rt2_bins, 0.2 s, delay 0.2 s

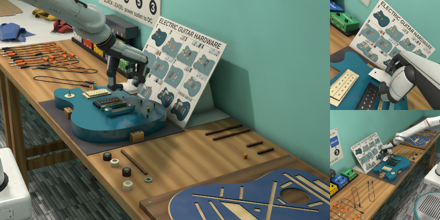R 591 237 892, 5 0 -100, 99 11 4, 23, tips 24 36 155, 24 97 156, 9 64 89, -14 61 79, -31 59 72. Base. Camera 3 -1236 1520, 40 82 -41, 90 -43 2

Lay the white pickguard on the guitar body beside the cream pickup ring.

0 129 144 116 128 128 126 241 128 128 128 128 128 128 128 128 128 128 128 128 128 128 128 128 128 128
